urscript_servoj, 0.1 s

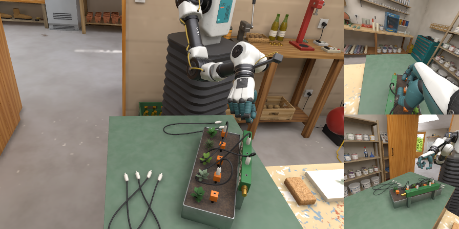R joints 39 14 84 -16 -79 64, 633 -407 258, 45 5 -89, 41 -90 16, 10, tips 17 29 106, 17 65 108, 6 43 74, -10 40 66, -21 39 59. Torso joints 436. Base. Camera 1009 -1044 701, -64 54 -54, 59 80 9
servoj([0.6749, 0.2447, 1.4718, -0.2844, -1.3833, 1.1191])
rq_move(228)
set_thumb([0.017, 0.029, 0.106])
set_index([0.017, 0.065, 0.108])
set_middle([0.006, 0.043, 0.074])
set_ring([-0.010, 0.040, 0.066])
set_little([-0.021, 0.039, 0.059])
set_torso([0.436])
set_base([0.000, 0.000, 0.0000])

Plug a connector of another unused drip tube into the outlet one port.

servoj([0.6741, 0.2451, 1.4728, -0.2838, -1.3833, 1.1193])
rq_move(229)
set_ring([-0.010, 0.040, 0.065])
set_base([-0.023, -0.011, 0.0368])
